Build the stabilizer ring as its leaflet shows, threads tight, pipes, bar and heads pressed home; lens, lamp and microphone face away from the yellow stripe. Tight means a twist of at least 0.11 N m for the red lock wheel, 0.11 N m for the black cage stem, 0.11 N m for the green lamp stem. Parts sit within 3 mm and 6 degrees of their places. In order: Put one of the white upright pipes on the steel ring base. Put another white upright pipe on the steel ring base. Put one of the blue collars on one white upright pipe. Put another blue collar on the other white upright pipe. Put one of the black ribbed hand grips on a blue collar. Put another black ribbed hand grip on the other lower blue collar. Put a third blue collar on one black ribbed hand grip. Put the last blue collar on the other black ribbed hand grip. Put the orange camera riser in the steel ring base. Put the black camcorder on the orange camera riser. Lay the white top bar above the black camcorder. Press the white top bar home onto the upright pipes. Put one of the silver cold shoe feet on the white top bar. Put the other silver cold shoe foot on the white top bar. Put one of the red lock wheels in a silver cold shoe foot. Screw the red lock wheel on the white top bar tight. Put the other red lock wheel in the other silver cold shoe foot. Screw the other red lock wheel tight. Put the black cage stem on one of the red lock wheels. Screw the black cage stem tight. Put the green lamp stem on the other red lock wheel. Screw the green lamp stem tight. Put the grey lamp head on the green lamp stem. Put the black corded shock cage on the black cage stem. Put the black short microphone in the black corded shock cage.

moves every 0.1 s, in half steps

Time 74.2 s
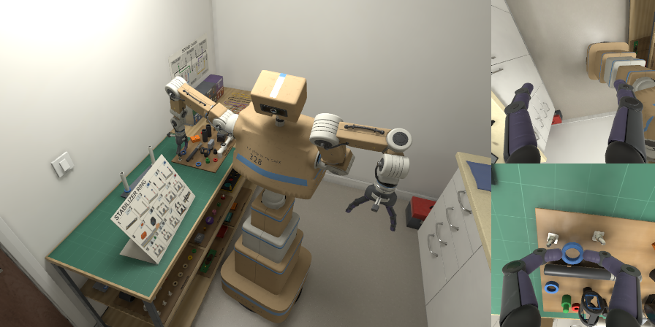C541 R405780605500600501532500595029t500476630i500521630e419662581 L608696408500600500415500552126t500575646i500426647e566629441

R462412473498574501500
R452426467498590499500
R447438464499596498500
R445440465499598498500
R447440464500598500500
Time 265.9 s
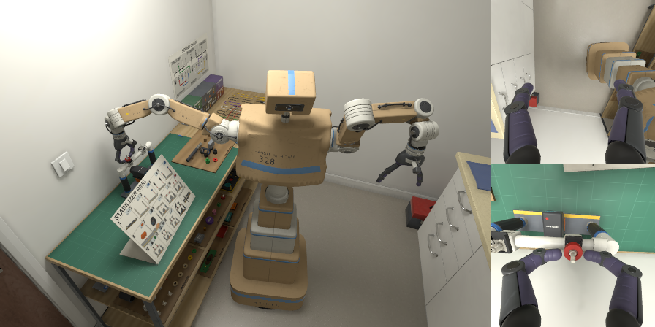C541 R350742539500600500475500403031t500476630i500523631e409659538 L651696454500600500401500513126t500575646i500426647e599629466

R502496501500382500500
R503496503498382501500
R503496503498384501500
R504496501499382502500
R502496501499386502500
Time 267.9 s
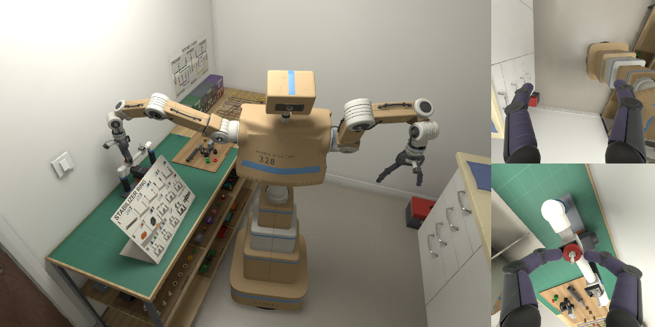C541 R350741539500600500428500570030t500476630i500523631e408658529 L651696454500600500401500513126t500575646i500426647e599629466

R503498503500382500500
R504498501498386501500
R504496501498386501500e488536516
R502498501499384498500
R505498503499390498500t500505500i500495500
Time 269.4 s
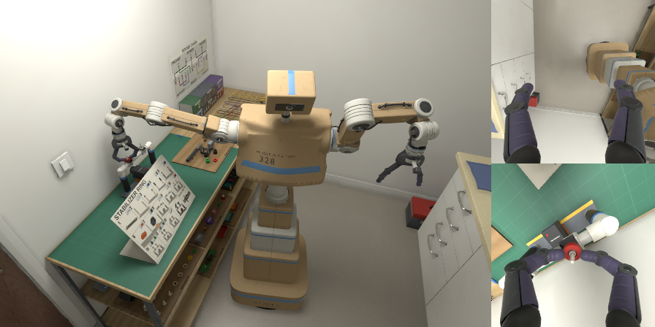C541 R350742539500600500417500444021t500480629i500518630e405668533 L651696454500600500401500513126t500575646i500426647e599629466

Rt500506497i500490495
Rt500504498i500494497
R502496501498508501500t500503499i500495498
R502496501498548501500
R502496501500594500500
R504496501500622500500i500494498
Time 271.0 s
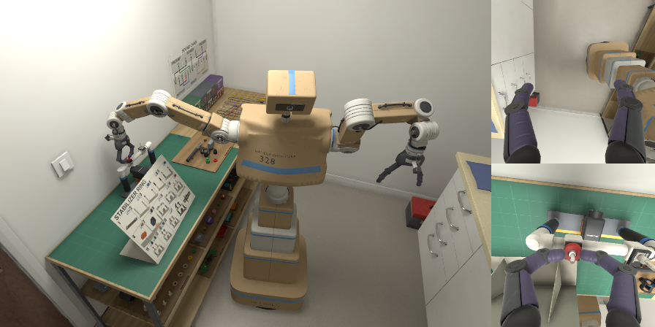C541 R350741539500600500529500596020t500480629i500517630e410654530 L651696454500600500401500513126t500575646i500426647e599629466

R499498502500624500500
R499498502502624501500
R499498502502624501500
R501498502500628500500
R501498502500616500500
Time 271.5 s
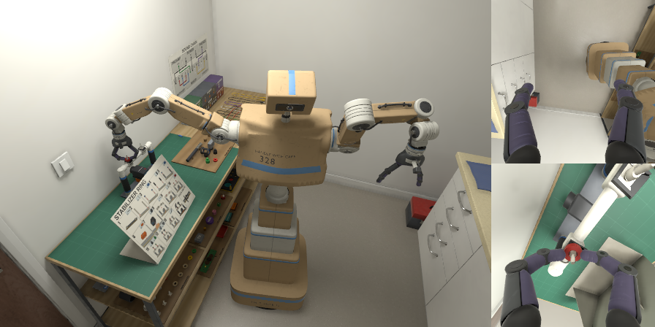C541 R350741539500600500600500505021t500481629i500518630e411653534 L651696454500600500401500513126t500575646i500426647e599629466

R501498502500578500500
hold
hold
hold
hold
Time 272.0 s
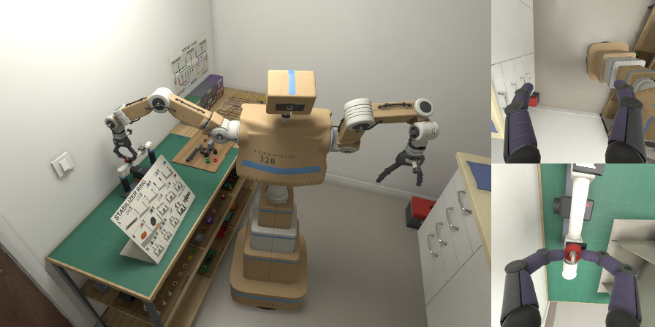C541 R350741539500600500596500471022t500480629i500519631e411653535 L651696454500600500401500513126t500575646i500426647e599629466

R501500502500522500500
R501500502500542500500
R500500500500534500500
R501500502500514500500
hold
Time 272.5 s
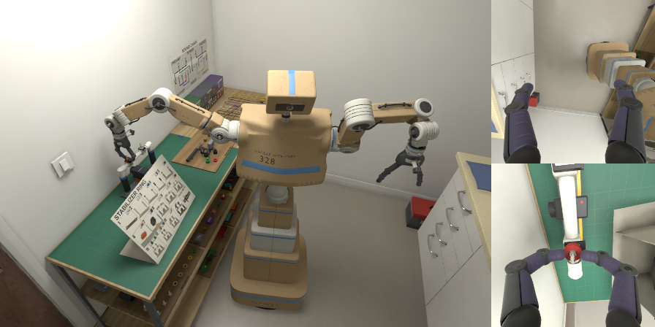C541 R350741539500600500588500452021t500480629i500518630e411653535 L651696454500600500401500513126t500575646i500426647e599629466

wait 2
Rt500503499i500493498
Rt500500499i500499500
Rt500498500i500502500
Rt500495500i500505500
Rt500495501i500506500
Rt500496500i500504500
Rt500498500i500503500
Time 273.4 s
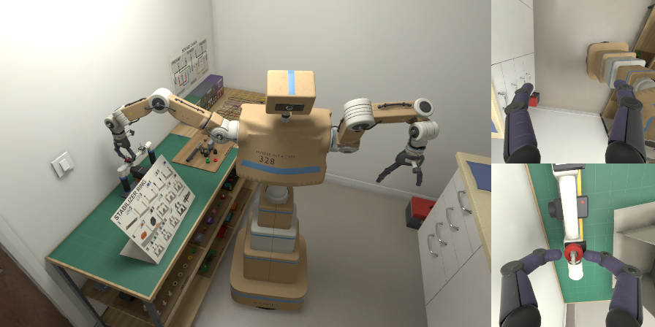C541 R350742539501600500588499452031t500475629i500523630e411654535 L651696454500600500401500513126t500575646i500426647e599629466

Rt500499500
Ri500501501
Rt500500501
R501488502t500498501i500503501
R502472501i500502500
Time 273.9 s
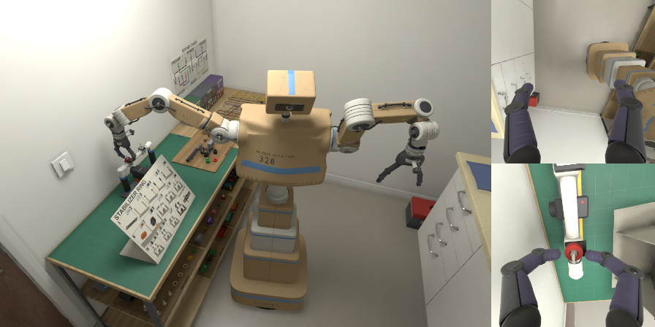C541 R350741539500600500588500452034t500474630i500525631e411653535 L651696454500600500401500513126t500575646i500426647e599629466

R502452501
R505434503i500501500
R503434503
R502450501
R502472501
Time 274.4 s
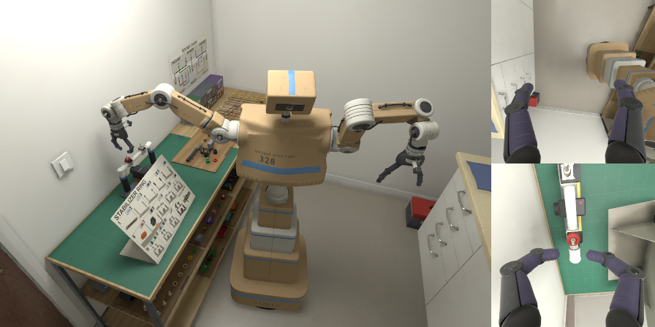C541 R350727539500600500588500452038t500472630i500527631e414648534 L651696454500600500401500513126t500575646i500426647e599629466

R502486501
hold
hold
hold
B501503497
B503510486
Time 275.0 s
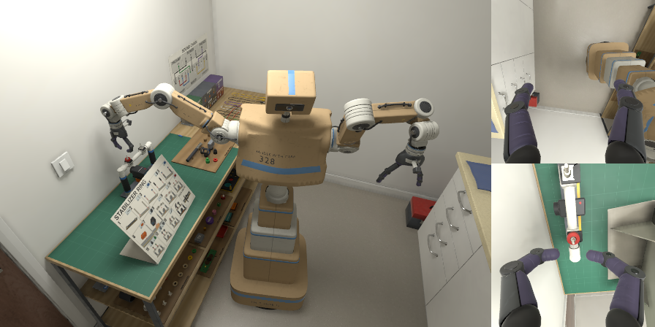C541 R350727540500600500588500452038t500472630i500527631e415647534 L651696453500600500401500513126t500575646i500426647e599629466

R504496501 B507520469
B511531453
B514539442
B517545433
B519548428
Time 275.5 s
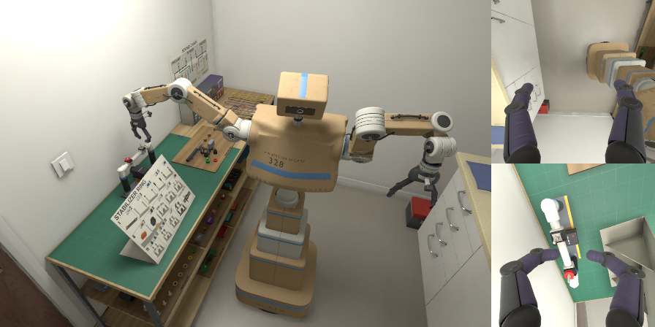C541 R368726560500600500580500440038t500472630i500527631e434647548 L654696432500600500404500527126t500575646i500426647e604629449

B519548427
B517544432
B514539440
B510530455
B507521470
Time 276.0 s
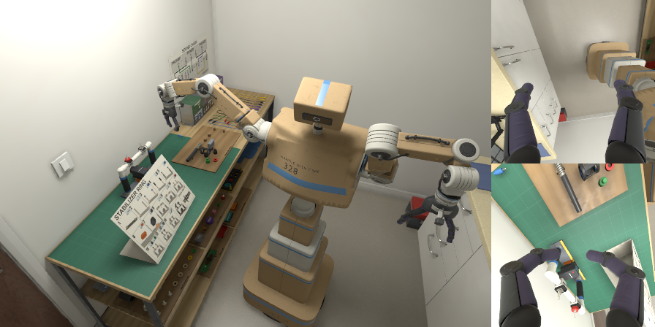C541 R404726590500600500563500422038t500472630i500527631e461648561 L649696395500600501413500550126t500575646i500426647e605629427

B503510486
hold
hold
hold
hold
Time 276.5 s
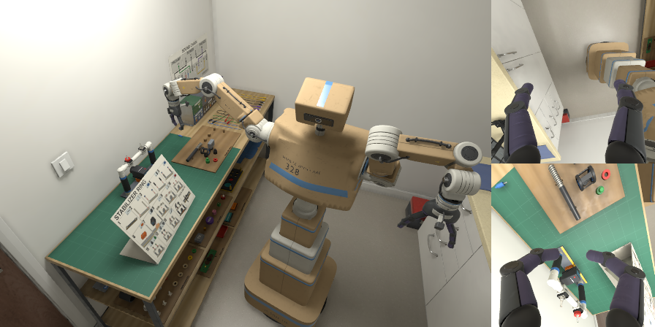C541 R408727593500600500561499421038t500472630i500527631e464648561 L647696392500600500415500552126t500575646i500426647e605629424

hold
hold
hold
hold
hold
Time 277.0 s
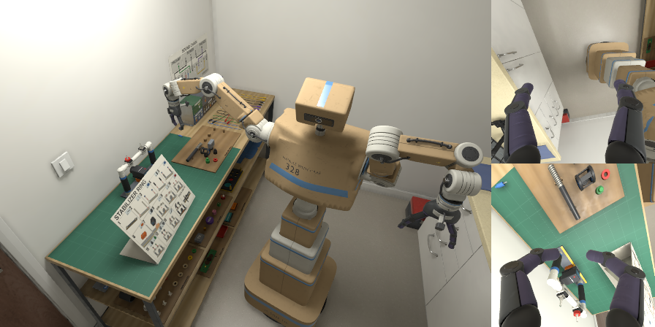C541 R408727592500600500561500421038t500472630i500527631e464648561 L648696391500600500415500552126t500575646i500426647e605629424

hold
R515508500500486500500
R530524503500470500500
R549550506500444500500
R566568506501424502500
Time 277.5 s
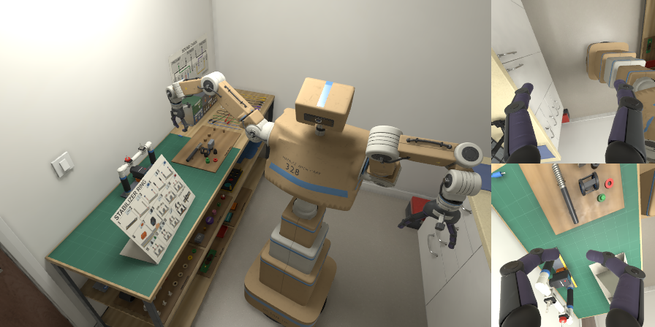C541 R413732593501600500576500435038t500472630i500527631e467646563 L648696391500600500415500552126t500575646i500426647e605629424

R578582507501410502500
R580582506500408500500
R582584506500404500500
R584586507500402500500
R581584508500406500500
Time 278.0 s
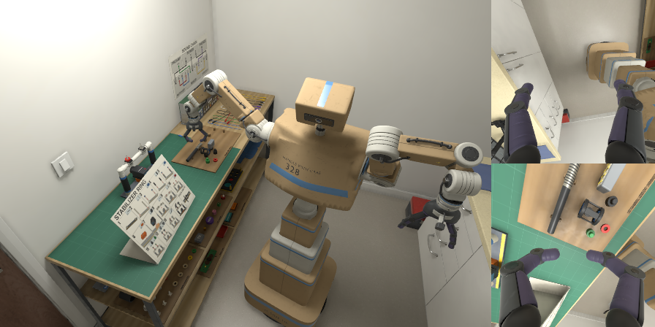C541 R433755594500600500599500514038t500472630i500527631e467646564 L648696391500600500415500552126t500575646i500426647e605629424

R578584507500406500500
R580584506501406502500
R580584506499406502500
R570572507500420500500
R557562506500434500500
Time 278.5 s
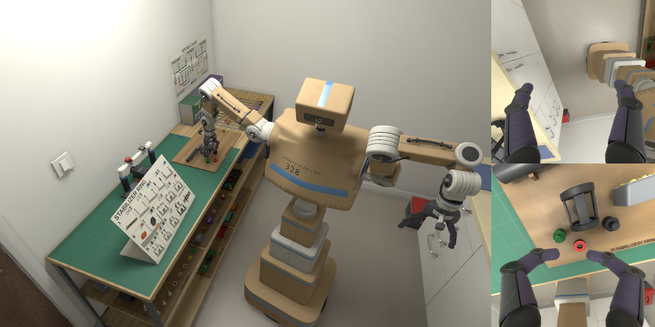C541 R452777596500600500559500581038t500472630i500527631e461658567 L648696391500600500415500552126t500575646i500426647e605629424

R534546504500460500500
R515530500500484500500
R504514499
hold
R502496501501500502500
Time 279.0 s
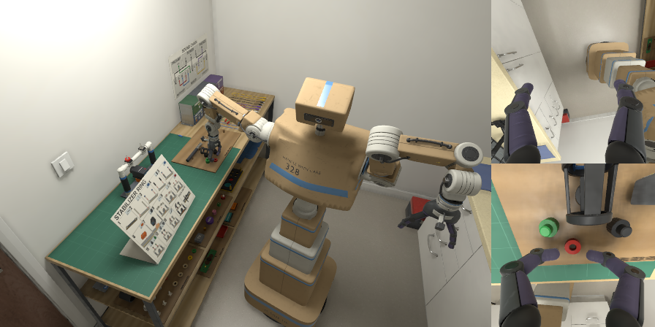C541 R456785596500600500543500590038t500472630i500527631e459665568 L648696391500600500415500552126t500575646i500426647e605629424

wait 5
R502498501
hold
hold
R502496501
hold
R502498501
R502510501
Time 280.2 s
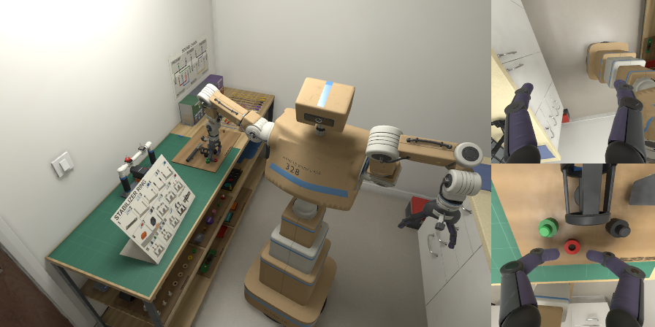C541 R456785597500600500543500590038t500472630i500527631e459665568 L648696391500600500415500552126t500575646i500426647e605629424

R502522501
R502524501
R501518502
R502510499
hold
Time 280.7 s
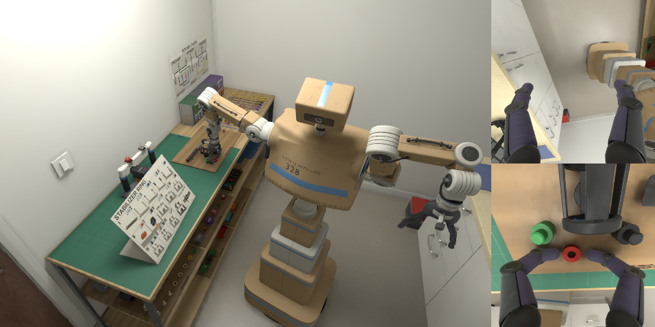C541 R456790597500600500543500590038t500472630i500527631e458670569 L648696391500600500415500552126t500575646i500426647e605629424

hold
Rt500506500i500495500
hold
Ri500495500
Rt500502500i500495500
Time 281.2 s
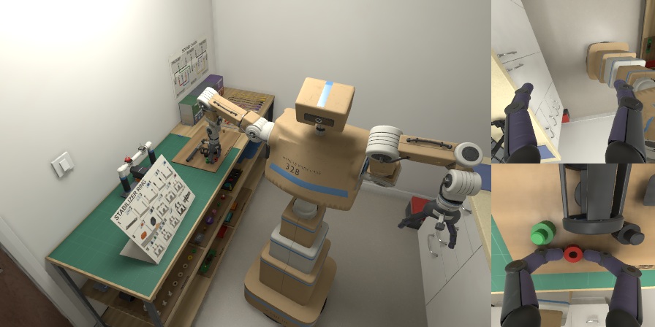C541 R456790597500600500543500590028t500478630i500523631e458670569 L648696391500600500415500552126t500575646i500426647e605629424

Rt500501500i500495500
Rt500502500i500495500
Rt500499499i500498499
Rt500501498i500496497
Rt500502498i500495497
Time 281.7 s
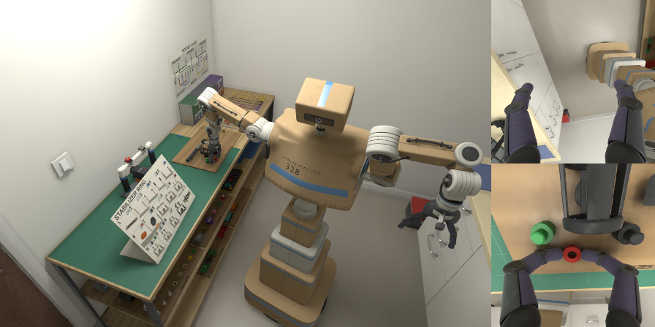C541 R456790597500600500543500590025t500477630i500519630e458670569 L648696391500600500415500552126t500575646i500426647e605629424

Rt500505498i500494498
Rt500504499i500495499
hold
hold
R502480501
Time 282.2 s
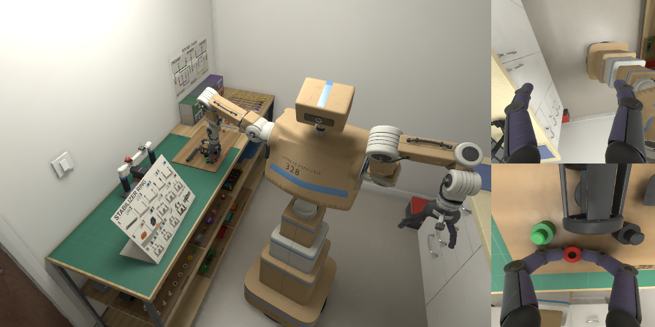C541 R456790597500600500543500590023t500479630i500519630e458670569 L648696391500600500415500552126t500575646i500426647e605629424

R498462499500498500500
R484436486500488500500
R468416471500478500500
R455402462500472500500
R450398457500468500500
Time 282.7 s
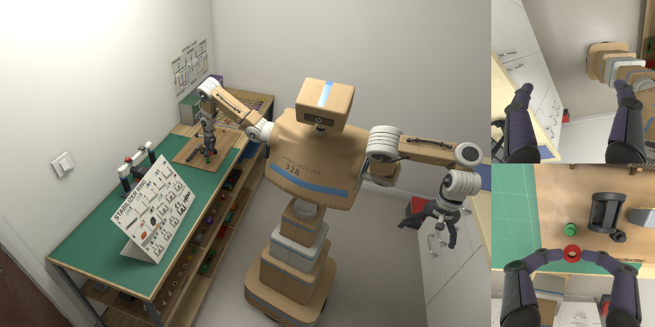C541 R449771591499600501528499596023t500479630i500519630e461655563 L648696391500600500415500552126t500575646i500426647e605629424

R447398456498466499500
R445398456498466499500
R448400458498468501500
R446396458500466500500
R448400460500466500500
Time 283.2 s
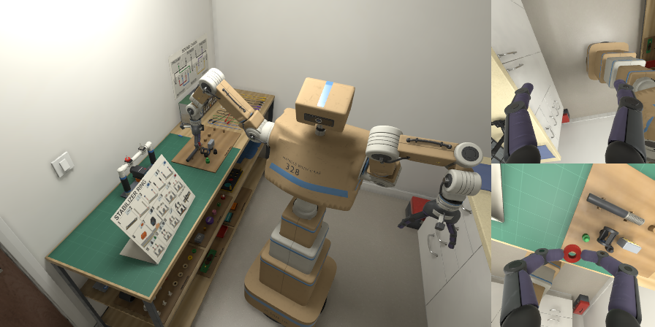C541 R434745579500600501498499600023t500479630i500519630e466638548 L648696391500600500415500552126t500575646i500426647e605629424

R450404459498468501500
R458416465498474501500t500504499i500494498
R466434474498480501500e499492463
R475450482500484500500e477512452
R484464486499488498500e475516459
